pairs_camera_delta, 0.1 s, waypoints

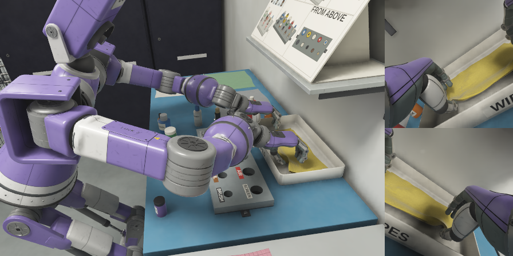R 307 95 863, 43 75 50, 90 -41 -14, 33, tips 15 23 124, 21 71 125, 4 71 125, -13 72 122. L 287 2 1021, 43 75 51, -90 42 14, 34, tips 15 -23 124, 21 -71 126, 4 -71 125, -12 -71 122. Base. Camera 597, -8 -85 -52

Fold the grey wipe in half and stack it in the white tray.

R: position x=-8 y=-8 z=-6 rotation rx=-0.1 ry=+0.2 rz=-0.3 grip=+1 thumb thumb_x=+0 thumb_y=+0 thumb_z=+0 index index_x=+0 index_y=+1 index_z=+1 middle middle_x=+0 middle_y=+1 middle_z=+0 ring ring_x=+0 ring_y=+0 ring_z=+0 | L: position x=-8 y=-7 z=-6 rotation rx=+0.2 ry=+0.5 rz=-0.8 grip=+1 thumb thumb_x=+0 thumb_y=+1 thumb_z=+0 index index_x=+0 index_y=+0 index_z=-1 middle middle_x=+0 middle_y=+0 middle_z=+0 ring ring_x=+0 ring_y=-1 ring_z=+0 | base forward=+0 left=+0 turn_left=+0.0
